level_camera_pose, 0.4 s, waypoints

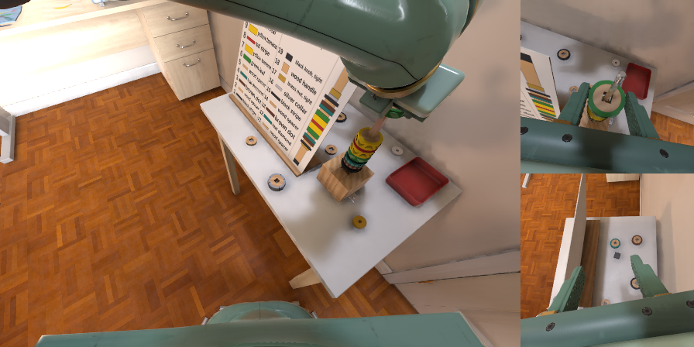R 224 116 482, -48 75 46, 69 0 73, 63. L 220 212 271, 55 70 45, 64 0 -77, 48. Base. Camera 1184, 0 85 53, 100 0 0
R556529371452575546569500573063 L555553318555570545564500423048 B500500500

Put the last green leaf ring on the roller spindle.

L555563318555571545564500423038
